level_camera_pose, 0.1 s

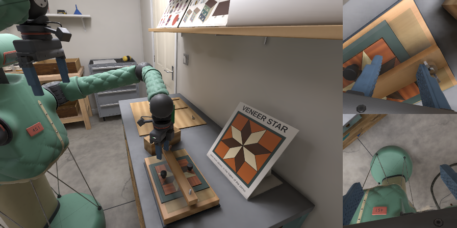R -344 143 469, 0 100 0, -2 0 -100, 110. L -34 451 538, 0 100 0, 44 0 90, 50. Camera 553, 0 45 89, 100 0 0
R414536367500600500498500400110 L491613384500600500544500590050

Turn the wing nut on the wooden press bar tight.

L488613388500600500544500590050
